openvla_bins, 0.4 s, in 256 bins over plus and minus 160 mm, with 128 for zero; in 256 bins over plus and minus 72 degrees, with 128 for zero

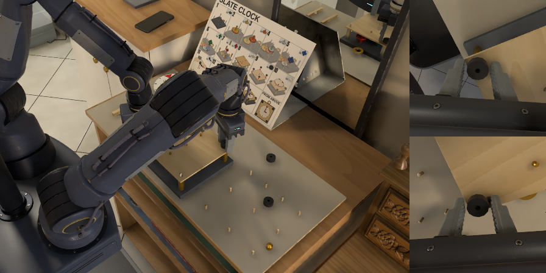R 58 19 1128, -1 70 71, -42 -65 63, 34. L -167 5 1137, -1 70 71, 98 -15 16, 34. Base. Camera 914, 1 -70 -71

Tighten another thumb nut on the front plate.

128 128 128 128 116 116 6 128 128 128 128 116 116 1 128 128 128
